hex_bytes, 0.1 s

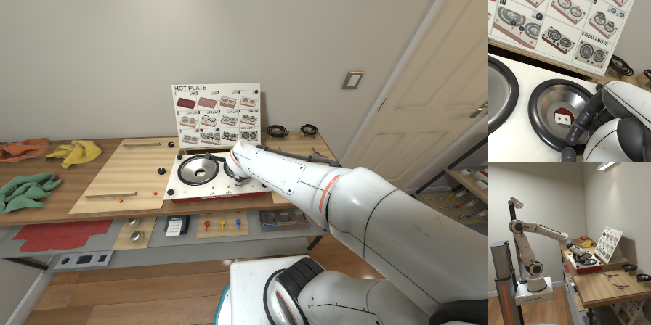R -16 552 452, -15 99 2, 29 2 96, 0, tips 24 52 154, 26 78 156, 10 64 89, -14 60 80, -31 59 72. Base. Head -5 45. Camera 621, 0 71 71, 100 0 0

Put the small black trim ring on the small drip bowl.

800800800800800800FEB7FF7F17FF800800800800800800800800800800800800800800800800800
